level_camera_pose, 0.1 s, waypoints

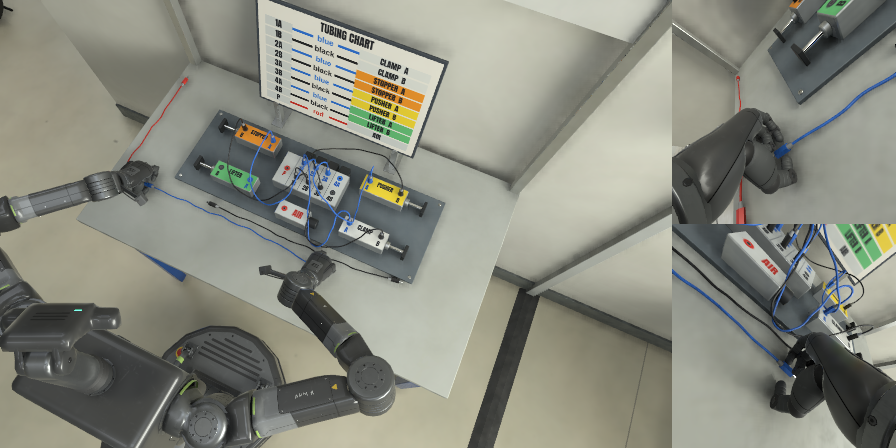R -49 1277 336, 8 100 -3, 43 0 90, 16, tips 18 25 106, 17 69 108, 7 43 75, -10 41 66, -21 40 59. L -578 1278 618, -8 100 4, -41 1 -91, 13, tips 17 -27 106, 17 -66 107, 7 -43 74, -10 -40 66, -22 -40 59. Base. Camera 2094, 0 93 36, 100 0 0
R488819334508600497543500590016t500500500i500500500m500500500r500500500l500500500 L356819405492600504459501409013t500500500i500500500m500500500r500500500l500500500 B500500500

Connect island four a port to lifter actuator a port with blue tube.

R488820333508600496543500590016i499499500m500500499l501500499 L356820405492600504459500409013t501499500i500499501m500500499
